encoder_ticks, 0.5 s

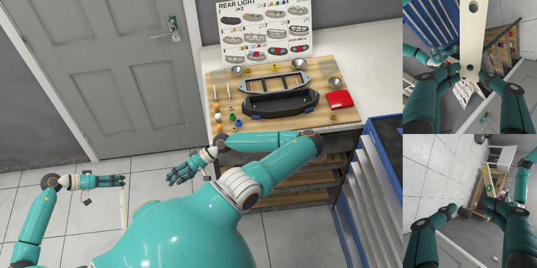R joints 6 77 -17 132 113 -36 -72, 312 -157 910, 19 85 -49, -12 51 85, 47, tips 0 -33 145, 12 32 146, -12 32 146. L joints 56 45 -38 97 -67 70 82, 423 15 950, -24 -83 -50, 68 23 -70, 29, tips 0 23 144, 12 -23 146, -12 -23 146. Torso joints 468. Base. Camera -404 37 2099, 55 -26 -79, -56 -82 -12
2115,2919,1854,3554,3332,1639,1229,47,0,-33,145,12,32,146,-12,32,146,2681,2563,1615,3155,1284,2842,2985,29,0,23,144,12,-23,146,-12,-23,146,468,0,0,2048

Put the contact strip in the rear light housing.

2236,2738,1893,3474,3476,1516,1080,47,0,-33,145,12,32,146,-12,32,146,2636,2552,1711,3173,1403,2755,3056,15,0,-8,130,12,5,134,-12,4,135,468,0,0,2048
